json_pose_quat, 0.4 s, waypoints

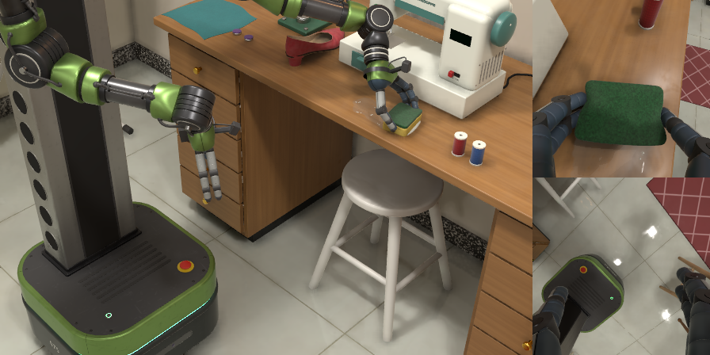R 405 42 26, 7 9 -99, 80 -60 0, 126, tips 0 -75 146, 12 74 147, -12 74 147. L 560 529 24, 56 11 -82, 20 -98 0, 83, tips 0 51 145, 12 -48 146, -12 -49 146. Camera 1519 -856 1131, -57 55 -62, 70 72 -1
{"right": {"position": [0.405, 0.042, 0.026], "rotation": [0.027, -0.892, -0.448, -0.053], "gripper": 0.126, "thumb": [0.000, -0.075, 0.146], "index": [0.012, 0.074, 0.147], "middle": [-0.012, 0.074, 0.147]}, "left": {"position": [0.560, 0.529, 0.024], "rotation": [0.030, -0.949, -0.095, -0.300], "gripper": 0.083, "thumb": [0.000, 0.051, 0.145], "index": [0.012, -0.048, 0.146], "middle": [-0.012, -0.049, 0.146]}}

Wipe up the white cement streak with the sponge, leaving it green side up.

{"left": {"position": [0.568, 0.529, 0.024], "rotation": [0.029, -0.949, -0.095, -0.300], "gripper": 0.068, "thumb": [0.000, 0.048, 0.145], "index": [0.012, -0.046, 0.146], "middle": [-0.012, -0.047, 0.146]}}
